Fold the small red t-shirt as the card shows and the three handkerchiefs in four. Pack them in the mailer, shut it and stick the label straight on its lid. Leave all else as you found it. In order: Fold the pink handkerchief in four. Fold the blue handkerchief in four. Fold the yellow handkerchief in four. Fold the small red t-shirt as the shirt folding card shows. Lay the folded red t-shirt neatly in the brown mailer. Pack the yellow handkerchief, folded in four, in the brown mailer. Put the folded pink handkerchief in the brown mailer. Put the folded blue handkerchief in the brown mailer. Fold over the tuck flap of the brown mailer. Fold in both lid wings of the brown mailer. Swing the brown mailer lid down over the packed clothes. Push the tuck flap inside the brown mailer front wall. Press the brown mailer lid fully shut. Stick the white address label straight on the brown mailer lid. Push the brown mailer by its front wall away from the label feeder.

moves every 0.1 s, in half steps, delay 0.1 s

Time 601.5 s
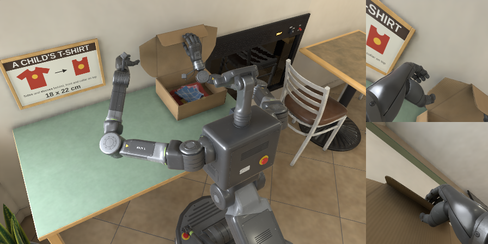C545 R508704606449483584508401486029t515524624i521568625m504569625r487570621l473572609e609748562 L443712567553526580583500445046t515484624i521422626m504422625r488422621l473419610e439736444

R505490496
R505492496499500498500i500499500
Rm500500501
hold
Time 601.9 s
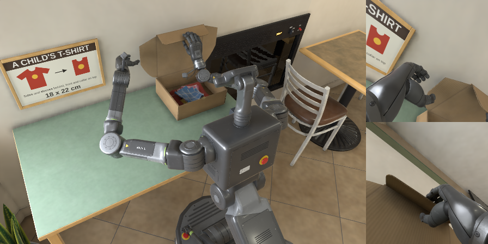C545 R508702606448485584507401487031t515524624i521570625m504570625r487570621l473572609e610747562 L443712567553526580583500445046t515484624i521422626m504422625r488422621l473419610e439736444

Ri500498500
Rt500501500i500500501r500499500l500499500
R503500500t501500500i500498500m500498499l499500500
R501502502501500502500t501500500i500499500r500501500l500499500
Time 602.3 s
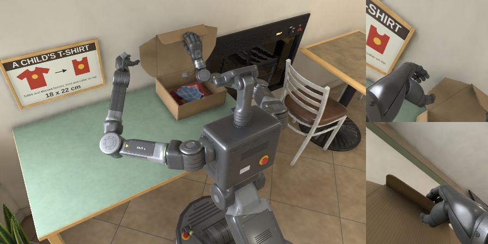C545 R508702606448485584507401487032t515524624i521571626m504571626r487571621l473572609e610747562 L443712567553526580583500445046t515484624i521422626m504422625r488422621l473419610e439736444

R500506503t500501500i500497499r500499500
R498508504503500503500i500498500m500499500r501500500
R500510506503500503500t500504499i500496499m500498499l500495500
R500510506503500503500t500507499i500495499m500497499r500499500
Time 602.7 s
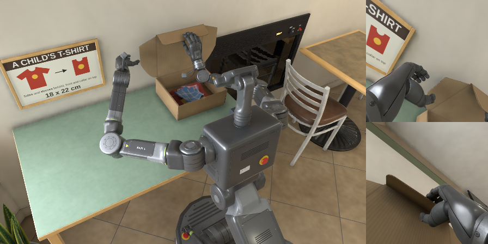C545 R508704606449482584509402485030t515526624i521571626m504571626r488571622l473570609e609748562 L443712567553526580583500445046t515484624i521422626m504422625r488422621l473419610e439736444

R500510506504500502500t501509498i500493499m500496499
R498510507504500502500t500505499i500495499m500497499
R497510508503500503500t500504499i500494499m500497499r500499500
R497510508503500503500t500499500i500496499m500498499
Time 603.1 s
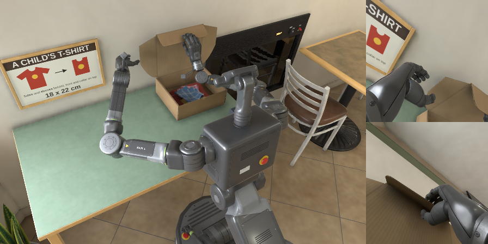C545 R507705608449479583511402482021t516533623i521569625m504570625r488570622l473567609e607749561 L443712567553526580583500445046t515484624i521422626m504422625r488422621l473419610e439736444

R497510508503500503500t500501500i500495499r500499500
R497510508t500499500i499496499
R498508507503500500500t500501500i499495499m500497500r500499500
R498506504t500502500i500494499
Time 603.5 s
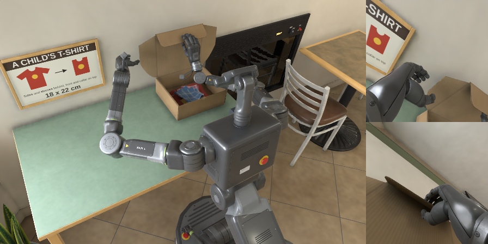C545 R506707609449477583512403480021t516533622i521569625m504570625r488570622l473567609e605749561 L443712567553526580583500445046t515484624i521422626m504422625r488422621l473419610e439736444

R500504503501500502500t500504499i500492498m500495499r500498500l500499500
Rl500498500
Rt499491502i500498500m500497500l500503500
hold
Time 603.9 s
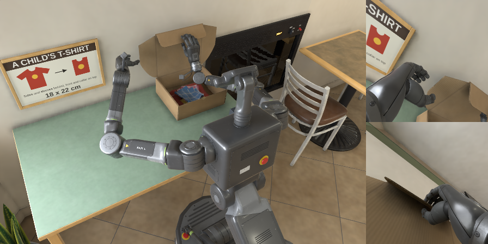C545 R506707610450476583513403479019t516535622i521568625m504569625r488568622l473566609e605749561 L443712567553526580583500445046t515484624i521422626m504422625r488422621l473419610e439736444

Ri500498500m500497500
R502506499t500497501m501496499r500499500
R502508499i500496499m501495498
R502512499r500498500
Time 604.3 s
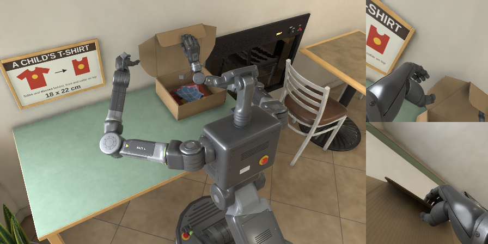C545 R506708610450475583513403479028t515526625i521569626m504569626r487569622l473569609e605750561 L443712567553526580583500445046t515484624i521422626m504422625r488422621l473419610e439736444

R503512497i499495499m500494498r500498499
R503514497
R504512499m500494499
R503512500i500496500
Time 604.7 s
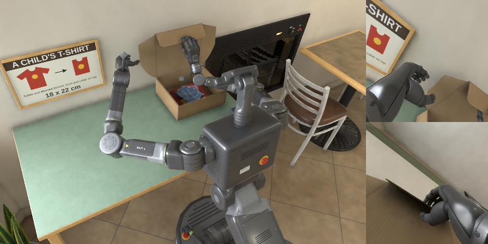C545 R506710609449476583513403479026t515526625i520567625m504567626r488567621l473569609e605751561 L443712567553526580583500445046t515484624i521422626m504422625r488422621l473419610e439736444

R503510500
R502508499m500495498r500501501
hold
Ri500497499
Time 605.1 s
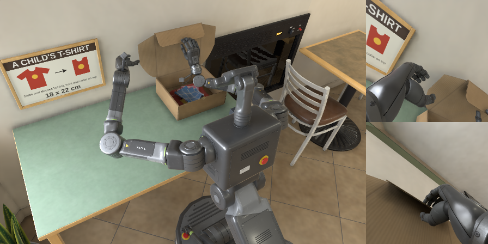C545 R506711609449476583513403479025t515526625i521566626m504566625r487568622l473569609e605752560 L443712567553526580583500445046t515484624i521422626m504422625r488422621l473419610e439736444

hold
R503500497i500498499m500497498l500501500
R506496492499500498500i500499499m500498498e505494503
R509490486497502497500t500499500i501500499m500499499r500501500
R511484485495500497500i501501499m499500499l500501500
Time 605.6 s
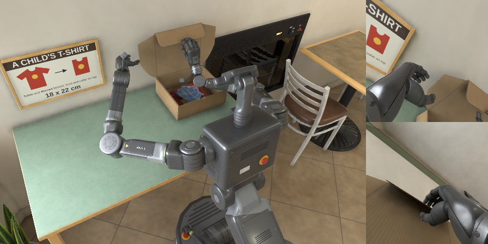C545 R507711608450477583512403480025t515526625i521566625m504566624r487568622l473570609e607751561 L443712567553526580583500445046t515484624i521422626m504422625r488422621l473419610e439736444

R512482484495500497500t500498500i500501500m499501500r500502500
R514482483496500498500i500501500l500501500
R514482483496500498500t500498499i500502500m500502500r500502500l500502500
R512482484496500498500t500498500i500502500
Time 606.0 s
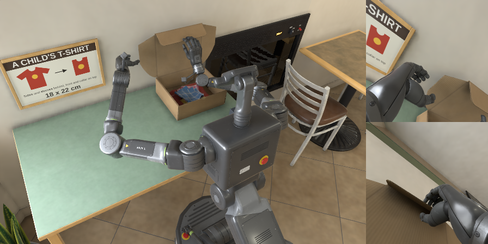C545 R509707604449481584510402484029t515524624i521569625m503569625r487570622l473571609e610750561 L443712567553526580583500445046t515484624i521422626m504422625r488422621l473419610e439736444

R512480484496502498500i500503500m501502500l499502500
R512478484496502498500t500498500i499503500m501502500r500502499l499502500
R512476484496500498500t501498500i499503500m501503500r500503499l500503500
R514478480496500498500t501497500m500503500l500503500
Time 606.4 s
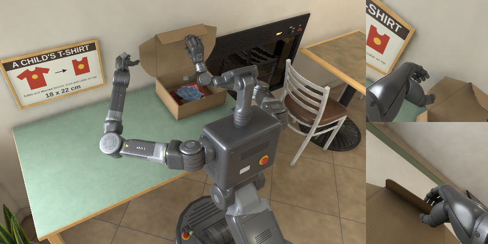C545 R511703601449485585508401487036t515522624i521573625m504573625r487573621l472574609e612749562 L443712567553526580583500445046t515484624i521422626m504422625r488422621l473419610e439736444

R517482477495500497500m500503500r500502500l500503500
R526488472493500495500t500497500i500502500m500503500r500502500l500503500e525488502
R535488467492500494500r500502500
R541488467490500495500t500496500i501503501m500502501r500503500l500503500
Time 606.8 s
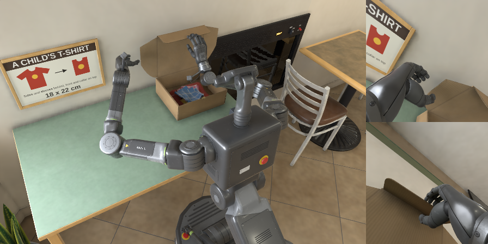C545 R516701595449491585504400492042t515519624i521575625m504576625r487575621l473578609e617747562 L443712567553526580583500445046t515484624i521422626m504422625r488422621l473419610e439736444

R543492473490498495500t500497500m500501500
R541494486486496499500i500502500r500502500
R534496497480492504500
R534496505475490508500
